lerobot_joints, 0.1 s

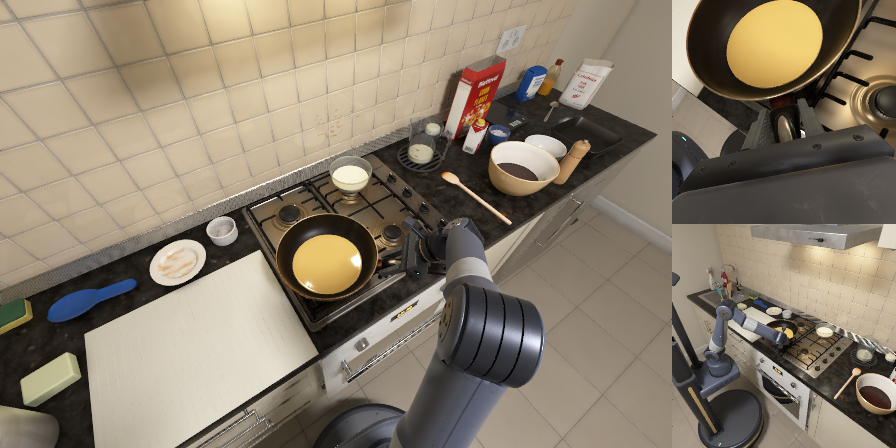R joints 48 31 85 43 76 67, 457 -220 94, 43 51 -74, 76 -65 -1, 41. Torso joints 467. Base. Camera 143 89 792, 56 -29 -78, -47 -88 -1
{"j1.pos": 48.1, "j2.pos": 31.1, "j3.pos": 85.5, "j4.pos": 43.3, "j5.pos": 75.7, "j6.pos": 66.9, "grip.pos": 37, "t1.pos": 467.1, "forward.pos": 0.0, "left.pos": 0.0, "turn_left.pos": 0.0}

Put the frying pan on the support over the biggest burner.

{"j1.pos": 48.7, "j2.pos": 31.8, "j3.pos": 85.7, "j4.pos": 44.8, "j5.pos": 76.3, "j6.pos": 65.7, "grip.pos": 1, "t1.pos": 467.4, "forward.pos": 0.0, "left.pos": 0.0, "turn_left.pos": 0.0}
